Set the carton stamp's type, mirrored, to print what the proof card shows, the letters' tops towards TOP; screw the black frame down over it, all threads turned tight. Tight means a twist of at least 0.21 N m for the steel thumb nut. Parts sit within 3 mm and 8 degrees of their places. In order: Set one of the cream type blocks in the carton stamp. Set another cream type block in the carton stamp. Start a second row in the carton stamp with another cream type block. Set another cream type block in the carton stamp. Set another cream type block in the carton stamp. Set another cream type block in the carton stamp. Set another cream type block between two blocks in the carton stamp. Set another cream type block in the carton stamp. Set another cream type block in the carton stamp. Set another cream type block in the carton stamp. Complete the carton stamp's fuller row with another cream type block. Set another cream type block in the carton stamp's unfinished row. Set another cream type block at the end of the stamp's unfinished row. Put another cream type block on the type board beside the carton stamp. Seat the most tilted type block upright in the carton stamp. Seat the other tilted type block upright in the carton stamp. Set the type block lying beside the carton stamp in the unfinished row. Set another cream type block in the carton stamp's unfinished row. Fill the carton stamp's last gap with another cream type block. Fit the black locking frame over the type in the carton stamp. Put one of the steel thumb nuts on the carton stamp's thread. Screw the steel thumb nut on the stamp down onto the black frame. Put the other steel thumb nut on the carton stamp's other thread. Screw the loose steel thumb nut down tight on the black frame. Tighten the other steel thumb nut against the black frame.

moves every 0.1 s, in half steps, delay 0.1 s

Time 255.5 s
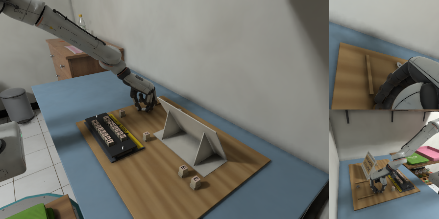C530 R479625465500600499600500506018t522544677i533584678m509582678r486558582l470558574e376504406

R496464499t499512497i499495498m500494497l500501498
R493454495r499502499l500501499
R470450484500502500500r500502499
R435460468500504500500
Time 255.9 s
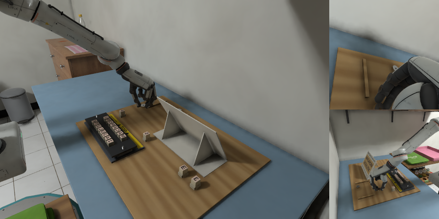C530 R478616464500600500600500506018t522543677i534584678m509582678r486560580l469559572e371501403

R406474455500504500500
R393490450499504502500t500514496i499494498m499493497
R388500446499506502500t500515496i499493498m499492497
R384502444499506502500t500517495m499491496
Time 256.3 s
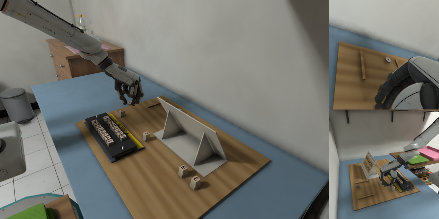C530 R458612455501600500600499502018t522544677i534584678m509582678r486561579l469559572e354493391

R384500444499506504500
R390500446499506504500
R412504457
R439510470499502504500
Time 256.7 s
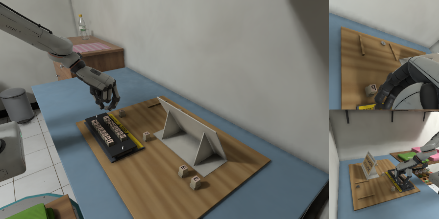C530 R434612443502600501600498498018t522544677i534584678m508582678r486561579l469559572e337492377

R465512484
hold
R498502499
Rt499511497i499495498m500493497
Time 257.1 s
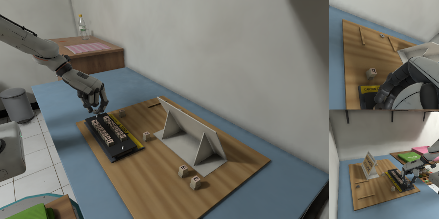C530 R427614440501600500600499497018t522544677i534584678m508582678r486561579l469559572e334492374

R501500498499500502500
hold
Ri499495499
R501502498
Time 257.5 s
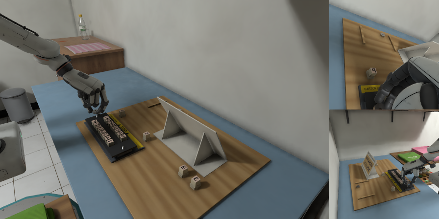C530 R427614440500600500600500497018t521543677i534583677m508582678r486561579l469559572e335492375

R501506498
R501508496
R501506498
R501506498
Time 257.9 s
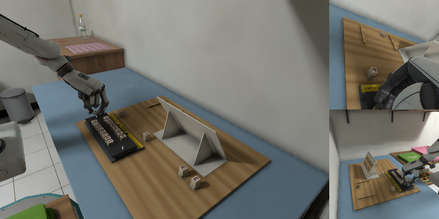C530 R428615440500600500600500497018t521543677i534584678m508582678r486561579l469559572e335492375

R501508498
R501508498500514500500
R499506497500538500500
R498506499498554499500t499513497i499494498
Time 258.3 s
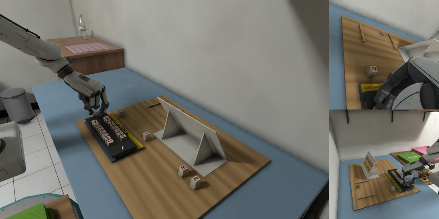C530 R428616440500600500599500489018t521543677i534583678m509582678r486561579l469559572e338491378

R500506500498558499500t499515496m500492496
R501506498499558502500t500516496i499493498m500491496
R499508497499558502500t501517496
R499508497497558501500
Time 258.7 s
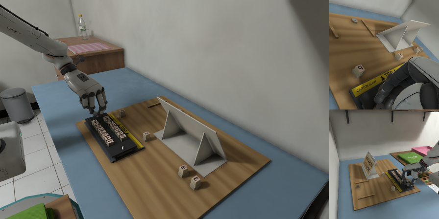C530 R428616439501600500585499448018t520543677i534582678m509582678r486561579l469559572e346492388

R499504497497558501500i498494498
R499502497499558502500
R499502497500558500500
R499502497500560500500
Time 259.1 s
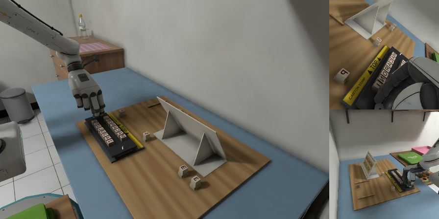C530 R428617439501600500555499416018t520543677i533583678m509581678r486561579l469559572e354495399

R500502496499560502500
R500502496499572502500
R499502497499588502500
R497502497499598502500
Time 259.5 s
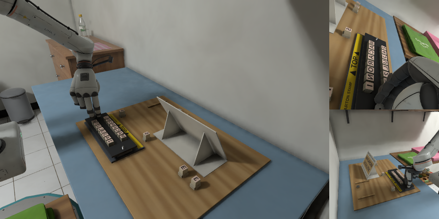C530 R428617439502600499505499400018t520543677i533583678m509581678r486561579l469559572e365500407

R497502497501600503500
R499502497502600501500
R499502497502602501500
R499502497502600501500t502517495
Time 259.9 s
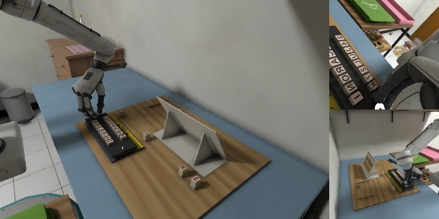C530 R427618439502600498434500424018t520543677i533583678m509581678r486561579l469559572e376505409

R499502497502600501500
R499502497502590501500
R499500497502570501500
R499500497504542501500
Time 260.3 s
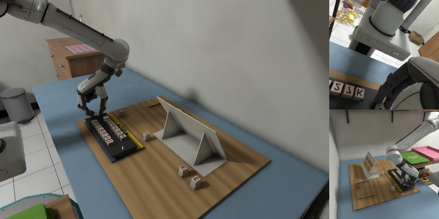C530 R427618439501600497401500485018t520543677i533583678m509581678r486561579l469559572e381505404

R500502496504518501500
hold
R499500497501500498500
Rt503517496
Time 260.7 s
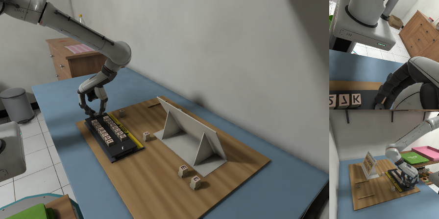C530 R427618439500600498400500498018t520543677i533583678m509581678r486561579l469559572e381505402

hold
R500500496t501508498i499497499m500496498
R502500494t499500500i500499500m500500501
R504500495500488500500t499499500i500501500m500501500
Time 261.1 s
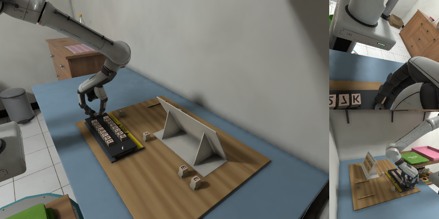C530 R427618439500600498400500498018t520543677i533583678m509582678r486561579l469559572e381505402

R503500497500468500500t500498500i500502500m500501500
R501502496500442500500m500502499
R501500496501418498500t500497500i500502500m500502500
R501498498501406498500t501495500i500508500m500511500r500500504l501498504
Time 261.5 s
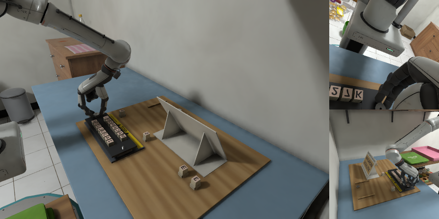C530 R427618439500600499406500467023t520541677i533585678m509585678r486561579l469559572e380506407

R500498500498400499500t501498500m500511500r500498505l500498504
R500498500498398499500t501500500r500497510l501497508
R500498500499398497500m500501500l500499505
R501496498499396497500r500500505l501500504
